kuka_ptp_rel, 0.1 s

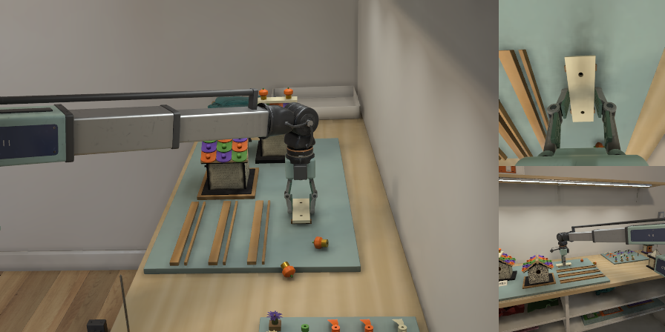R joints 57 82 202 202 0 -82 -57, 512 -718 38, 0 1 -100, 0 -100 -1, 41. Torso joints 700. Base. Camera -976 -720 730, 93 8 -36, 6 -100 -5

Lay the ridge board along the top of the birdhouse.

PTP_REL {A1 -0.05, A2 0.59, A3 -0.8, A4 -0.8, A5 0.00, A6 -0.58, A7 0.54}
GRIP(30.3)
